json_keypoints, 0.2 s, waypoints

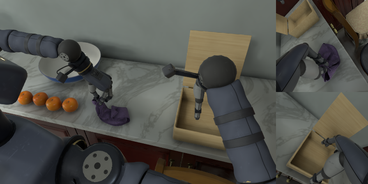R 362 -410 1072, 0 0 -100, 100 1 0, 96, tips 15 -12 123, 24 104 125, 7 106 125, -10 40 66, -21 39 60. L 379 -60 969, -1 13 -99, -4 99 13, 0, tips 14 -37 124, 25 -48 125, 6 -51 124, -10 -41 57, -22 -41 51. Camera -109 -381 1554, 68 24 -70, 28 -96 -5
{"right": {"points": [362.5, -410.4, 1192.5, 304.0, -410.8, 1072.8, 419.9, -409.3, 1072.2], "thumb": [14.9, -12.0, 122.9], "index": [24.0, 104.4, 124.8], "middle": [6.6, 105.8, 125.3], "ring": [-9.8, 40.1, 66.3], "little": [-21.0, 39.2, 59.7]}, "left": {"points": [379.4, -75.4, 1087.5, 378.4, -49.7, 969.9, 379.2, -69.5, 967.3], "thumb": [14.1, -37.2, 124.5], "index": [24.6, -48.1, 125.0], "middle": [6.0, -51.3, 124.2], "ring": [-10.1, -41.2, 56.7], "little": [-21.6, -41.2, 51.4]}}

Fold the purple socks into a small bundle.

{"right": {"points": [362.4, -410.5, 1192.3, 303.9, -411.0, 1072.6, 419.9, -409.0, 1072.1], "thumb": [14.9, -11.9, 122.9], "index": [24.0, 105.5, 124.6], "middle": [6.5, 106.0, 125.3], "ring": [-9.8, 40.0, 66.2], "little": [-21.6, 39.3, 59.1]}, "left": {"points": [391.0, -154.7, 1083.6, 385.2, -107.1, 973.2, 387.7, -125.8, 966.8], "thumb": [20.0, -76.5, 103.1], "index": [16.9, -29.7, 115.2], "middle": [4.6, -34.9, 114.4], "ring": [-10.1, -43.2, 55.7], "little": [-21.1, -40.8, 52.1]}}
